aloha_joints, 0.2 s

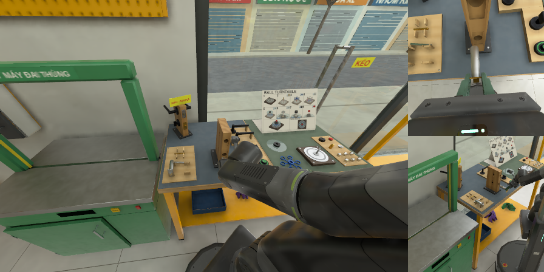R joints -76 -1 131 -24 25 -138, 228 274 101, 27 40 -87, 81 -58 -1, 24. Torso joints 390. Base. Head 47 38. Camera -112 63 589, 54 58 -61, 73 -68 0
[-1.329, -0.018, 2.279, -0.416, 0.432, -2.416, 0.22, 0.390, 0.000, 0.000, 0.000, 0.822, 0.659]

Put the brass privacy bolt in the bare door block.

[-1.278, -0.013, 2.267, -0.390, 0.423, -2.491, 0.00, 0.390, 0.000, 0.000, 0.000, 0.822, 0.659]
